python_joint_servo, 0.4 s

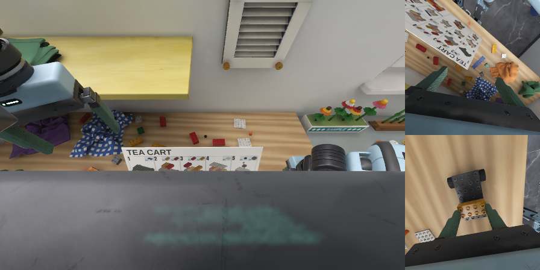R joints 87 78 -111 136 -121 68 -25, 254 -329 76, 0 1 -100, -100 -1 0, 57. L joints 129 61 -79 139 -57 101 -74, 258 233 403, 0 -1 -100, -40 92 -1, 110. Torso joints 491. Base. Head 0 57. Camera 119 0 621, 55 0 -84, 0 -100 0
right.servo_j([1.515, 1.366, -1.933, 2.382, -2.115, 1.180, -0.444])
right.gripper.move(0.057)
left.servo_j([2.246, 1.057, -1.385, 2.427, -0.999, 1.756, -1.285])
left.gripper.move(0.110)
torso.move(0.491)
base.move(0.000, 0.000, 0.000)
head.move(0.001, 0.994)

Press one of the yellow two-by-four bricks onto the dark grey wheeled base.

right.servo_j([1.505, 1.362, -1.938, 2.376, -2.127, 1.172, -0.439])
right.gripper.move(0.041)
head.move(0.002, 0.992)
